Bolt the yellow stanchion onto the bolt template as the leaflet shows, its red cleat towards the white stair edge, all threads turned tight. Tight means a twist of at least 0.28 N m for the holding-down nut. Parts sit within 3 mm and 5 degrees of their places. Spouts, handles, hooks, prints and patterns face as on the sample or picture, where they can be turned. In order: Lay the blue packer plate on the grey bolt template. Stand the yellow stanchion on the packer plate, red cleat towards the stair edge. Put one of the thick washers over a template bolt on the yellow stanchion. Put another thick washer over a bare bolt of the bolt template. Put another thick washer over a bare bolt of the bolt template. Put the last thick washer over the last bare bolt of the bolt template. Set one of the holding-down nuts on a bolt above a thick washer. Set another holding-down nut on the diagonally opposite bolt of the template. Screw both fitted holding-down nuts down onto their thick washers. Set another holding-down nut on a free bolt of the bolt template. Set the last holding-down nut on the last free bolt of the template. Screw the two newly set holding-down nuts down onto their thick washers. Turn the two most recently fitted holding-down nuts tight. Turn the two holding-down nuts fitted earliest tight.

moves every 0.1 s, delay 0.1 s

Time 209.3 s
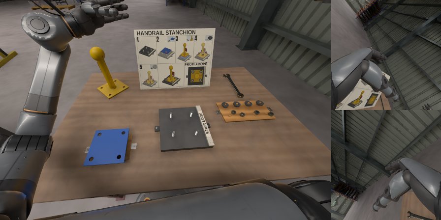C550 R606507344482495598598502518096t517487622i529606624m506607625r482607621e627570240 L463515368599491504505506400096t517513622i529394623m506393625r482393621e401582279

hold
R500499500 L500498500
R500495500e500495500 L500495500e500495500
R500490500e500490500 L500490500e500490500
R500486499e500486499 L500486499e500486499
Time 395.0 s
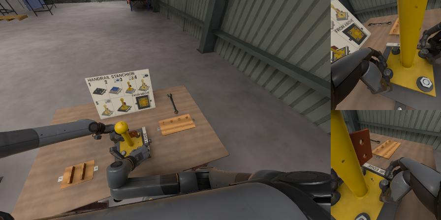C550 R465658308474584548589502545014t517525608i526567609m506544575r487540567e542621264 L435659325525594475444493418013t517475608i526433609m506456575r487460567e379555257

Lt500496500
Lt500496500i500505500
Lt500502500i500504500
Li500504501
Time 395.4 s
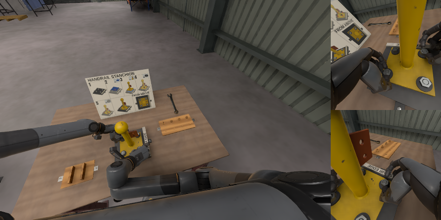C550 R465658308474584548589502545014t517525608i526567609m506544575r487540567e542621264 L435658325525594475444493418007t517471608i525439609m506456575r487460567e379555257

Lt500498499i500503499
Lt501489495i499509494m500500497r500500498
L500500500500499500500t501487495i499510493r500500497
L500500500t501491497i499508495m500500497
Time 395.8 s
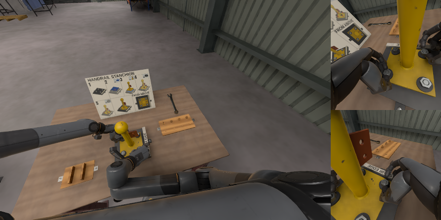C550 R465658308474584548589502545014t517525608i526567609m506544575r487540567e542621264 L435658325525594475444493418005t517471607i525441609m506456574r487460566e378555257

Lt501490497i499510495m500500497r500500497
Lm500500497r500500497
Lm500500497
Lm500500497r500500497
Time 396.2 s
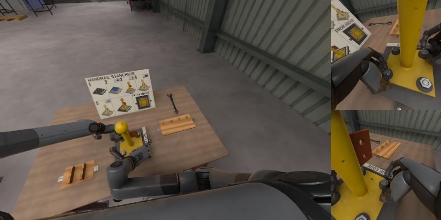C550 R465658308474584548589502545014t517525608i526567609m506544575r487540567e542621264 L435658326525594475444493417005t517471607i525441609m506456570r487460562e378555257

hold
Lm500500497r500500497
hold
Lm500500497r500499498
hold
L500501500500501500500
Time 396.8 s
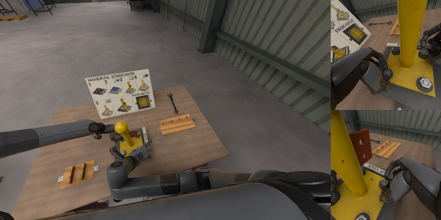C550 R465658308474584548589502545014t517525608i526567609m506544575r487540567e542621264 L435658326525594475444493417005t517471608i525441609m506456565r487459558e378555257

L500501500500503500500m500499499r500499499
L500501500500506500500t502489496i499511494
L500501500500507500500t502488495i499512493r500499499
L501500500500507500500t502485494i499514492
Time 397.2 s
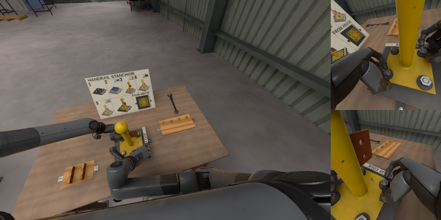C550 R465658308474584548589502545014t517525608i526567609m506544575r487540567e542621264 L435658326523594474439493421006t518471608i525441609m506455564r487458557e379557257

L501500500500507500500t502483492i499516490
L501501500500507500500t502481490i499517488
L501501500500507500500t502479489i499519487
L501500500500508499500t502478488i499520486
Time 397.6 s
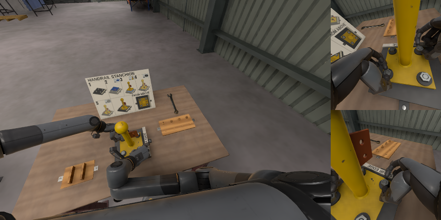C550 R465658308474584548589502545014t517525608i526567609m506544575r487540567e542621264 L435658326520594472431493428006t519471608i525441609m506455564r486457556e379559259

L501500500500508499500e503501507
L502501500500508500500
L502501499500508500500
L502500499500508500500
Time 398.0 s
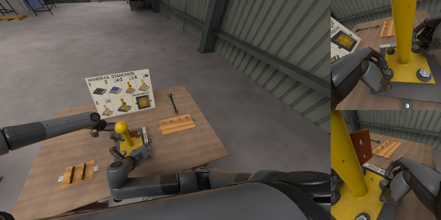C550 R465658308474584548589502545014t517525608i526567609m506544575r487540567e542621264 L436658326518594470424493435006t519471608i525441609m506455564r486457556e381559261

hold
L501501499500503500500
hold
hold
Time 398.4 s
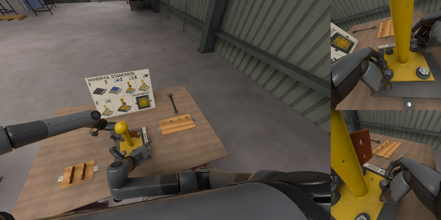C550 R465658308474584548589502545014t517525608i526567609m506544575r487540567e542621264 L435658326516594469422493438006t519471608i525441610m506455564r486457556e381560262

L502501499500507500500
L502501499500512500500
L502501499500515499500
L502501499500514499500
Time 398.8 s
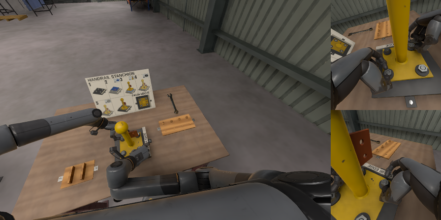C550 R465658308474584548589502545014t517525608i526567609m506544575r487540567e542621264 L436658326512594467414493449007t519472609i525441610m506455564r486457556e382562264

L502501499500509500500
L501501498
L501501498500502500500t501476486
hold
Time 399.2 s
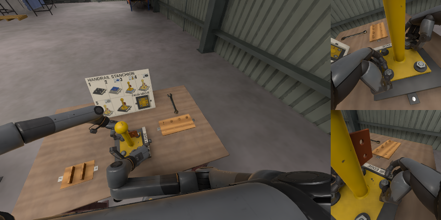C550 R465658308474584548589502545014t517525608i526567609m506544575r487540567e542621264 L436658326509594466411493455007t519472609i525441610m506455564r486457556e383563265

L500500500500500500500
hold
hold
hold
L500501499500500500500t501479489i499518488
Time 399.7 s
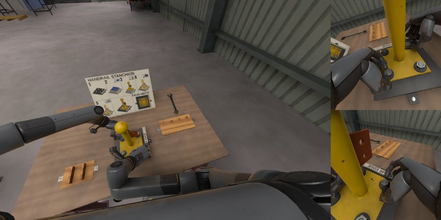C550 R465658308474584548589502545014t517525608i526567609m506544575r487540567e542621264 L436658326510594466411493455007t518472609i525441610m506455564r486457556e383563265

L500501498500499500500t500491496i499508496
L500501498500498500500t500501500i500499500
L500502498500498500500
Lt500502500i500498500
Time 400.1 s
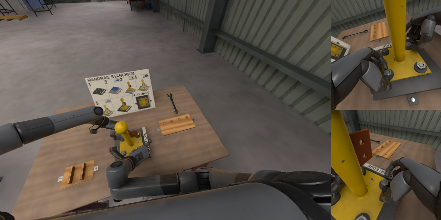C550 R465658308474584548589502545014t517525608i526567609m506544575r487540567e542621264 L436658326510594467412493452007t518472609i525440610m506455564r486457556e383562264

L500501499500499500500t500503500i500497500
Lt501506500i501494500m500500501r500500501
Lt501506500i501492499m500501505r500501505
Lt500502499i501495499m500500506
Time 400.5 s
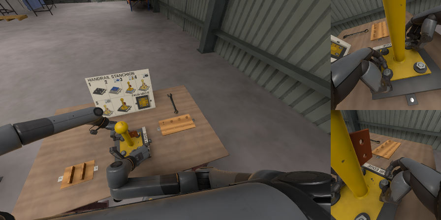C550 R465658308474584548589502545014t517525608i526567609m506544575r487540567e542621264 L436659326511594467413493451016t518478609i526435609m506456565r487458558e383562264

Lt499498499i500498500m500500506r500501505
R501499499t500497500i500503500 L500499501t499500499i500496500m500500506r500501505
R502495497t500491502i501508500 L498495503t500507500i501491500m500501505r500501505
R505490496t500488504i501513504 L495490506t500513506i501486506
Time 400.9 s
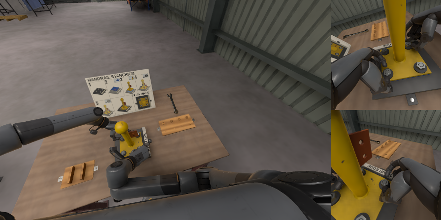C550 R466657308474584548589502545018t517523608i526570609m506544575r487540567e543621264 L435658326511594467413493451019t517479608i526429609m506456573r487459565e383562264

R509485501501496500500t500487507i501513507e513503499 L489485508501496499500t500512507i501488507m500500502
R514484510502490500500t500491505e524504499 L483483508501491498500r500500501
R516491524503481499500e537503502 L479487504501482497500
R517498537505474498500t500498501i500501501 L478492500502474496500i500499501
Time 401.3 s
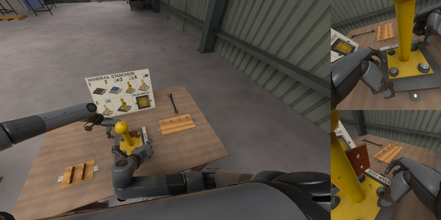C550 R470652312467583545581501558037t517510614i527583616m506544575r487540567e553622264 L429652329518594470421496439037t517490614i527417616m506456575r487460567e380558260

R522494546507472495500 L478496497502470495500
R527486550510473492500 L477497496503469495500
R529482550511474490500e554471536 L475496496504470496500
R529482549511474490500e553464533 L473493497505470496500
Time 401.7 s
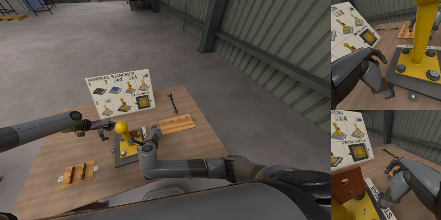C550 R480647332459582540551484585038t517509615i527584616m506544575r487540567e576614278 L419650328534593486455504411037t517491615i527416616m506456575r487460567e375552246

R528483548510473490500e551458528 L471491497506470497500
R527485547509473490500e547454524 L469490496507470498500
R527486547508473490500e541452520 L468488496509471499500
R526488544507475490500e532455516 L466487496511471499500
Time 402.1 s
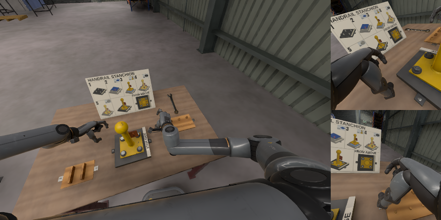C550 R492641353457583535510466594038t517509615i527584616m506544575r487540567e595595289 L406645328538591513498515401037t517491615i527416616m506456575r487460567e374541238

R517492528504484493500e518472509 L465487494512471501500
R506497510 L466489492512472502500
L468490492512472502500
L471491492510473502500
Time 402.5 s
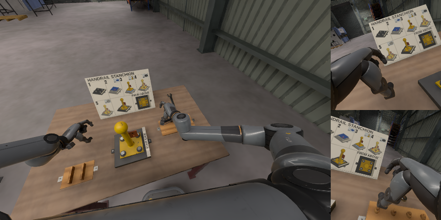C550 R496638360458585532494463593038t517509615i527584616m506544575r487540567e600587291 L392640326525587543538532413037t517491615i527416616m506456575r487460567e375537231

L482495496506483502500
hold
hold
hold
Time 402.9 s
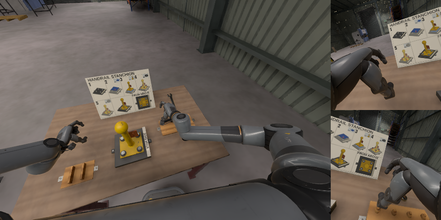C550 R496638360458585532495463593038t517509615i527584616m506544575r487540567e600588291 L387638325517585551550537422037t517491615i527416616m506456575r487460567e375537231

hold
hold
hold
hold
hold
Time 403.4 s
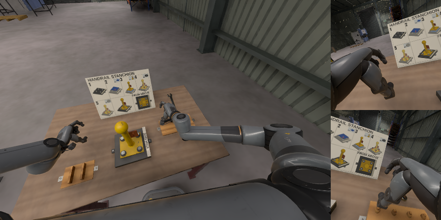C550 R496638360458585532495463593038t517509615i527584616m506544575r487540567e600588291 L387638325517585551550537422037t517491615i527416616m506456575r487460567e375537231

hold
R500499499
hold
hold
hold
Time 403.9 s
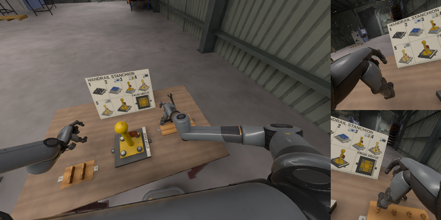C550 R496638360458585532495463593038t517509615i527584616m506544575r487540567e600588291 L387638325517585551549537422037t517491615i527416616m506456575r487460567e375537231

hold
hold
R500500500
hold
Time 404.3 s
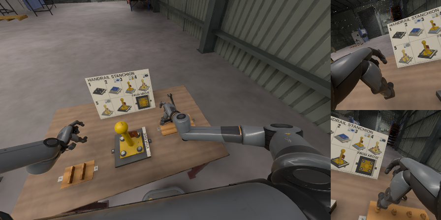C550 R496638360458585532495463593038t517509615i527584616m506544575r487540567e600588291 L387638325517585551549537421037t517491615i527416616m506456575r487460567e375537231

hold
hold
hold
hold
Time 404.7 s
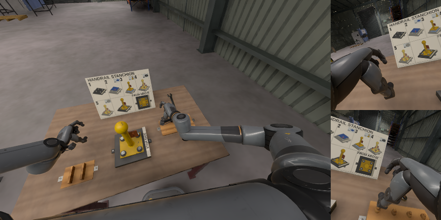C550 R496638360458585532495463593038t517509615i527584616m506544575r487540567e600588291 L387638325517585551549537421037t517491615i527416616m506456575r487460567e375537231

done
